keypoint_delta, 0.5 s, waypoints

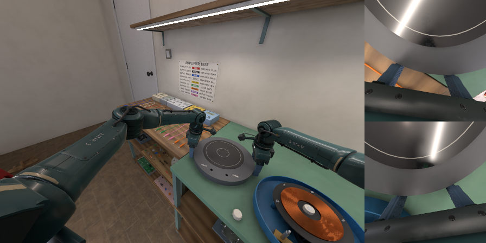R 340 471 385, 2 100 -2, 36 1 93, 80. L 63 473 491, -3 100 0, -36 -1 -93, 81. Base. Camera 486, 0 51 86, 100 0 0

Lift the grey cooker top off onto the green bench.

R509492495497501508495500499 L489491502510500502506499494 B501500500
